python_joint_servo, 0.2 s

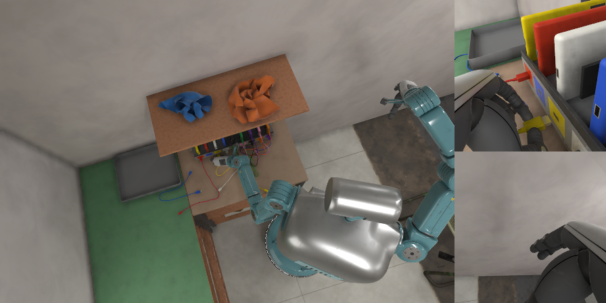R joints 136 6 -80 61 -90 102 -125, 473 -23 654, 0 0 -100, 100 0 0, 96, tips 15 -12 123, 21 106 124, 4 106 125. L joints -11 6 44 100 -27 -66 106, 217 638 24, 40 34 -85, 63 -78 -2, 4, tips 18 -33 106, 18 -59 108, 7 -45 63. Torso joints 407. Base. Camera -202 248 1653, 27 21 -94, 39 -92 -9
right.servo_j([2.376, 0.111, -1.396, 1.070, -1.571, 1.782, -2.176])
right.gripper.move(0.096)
right.move_thumb(0.015, -0.012, 0.123)
right.move_index(0.021, 0.106, 0.124)
right.move_middle(0.004, 0.106, 0.125)
left.servo_j([-0.185, 0.105, 0.762, 1.738, -0.468, -1.152, 1.847])
left.gripper.move(0.004)
left.move_thumb(0.018, -0.033, 0.106)
left.move_index(0.018, -0.059, 0.108)
left.move_middle(0.007, -0.045, 0.063)
torso.move(0.407)
base.move(0.000, 0.000, 0.000)

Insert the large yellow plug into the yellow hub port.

right.servo_j([2.377, 0.110, -1.396, 1.067, -1.571, 1.783, -2.177])
left.servo_j([-0.188, 0.107, 0.761, 1.740, -0.462, -1.153, 1.847])
left.gripper.move(0.000)
left.move_thumb(0.019, -0.037, 0.105)
left.move_index(0.019, -0.055, 0.106)
left.move_middle(0.007, -0.045, 0.064)
